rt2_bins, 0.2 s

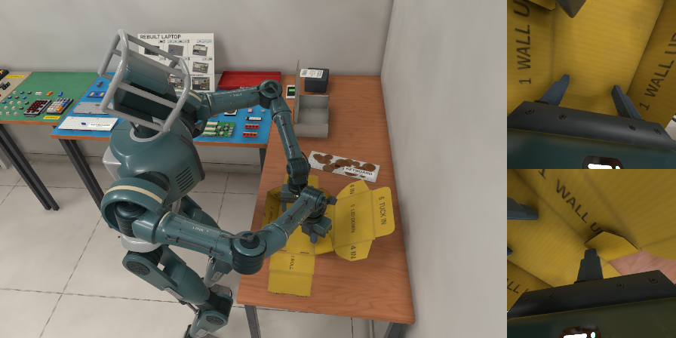R 511 -32 31, 5 0 -100, 86 -52 4, 0. L 447 82 16, 0 -15 -99, -100 2 0, 79. Base. Camera 506 -780 1099, -16 70 -70, 99 15 -8

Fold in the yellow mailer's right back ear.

0 110 128 153 128 128 128 254 128 128 128 128 128 128 70 128 128 128
